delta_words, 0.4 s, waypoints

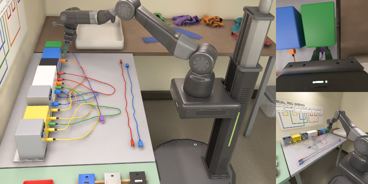R -370 840 1625, -25 97 -3, -12 0 99, 17. Base. Camera 1689, 4 56 83, 100 -6 0

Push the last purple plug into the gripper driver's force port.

R left 1 up 4 tipaway 0 open 10 B500500500
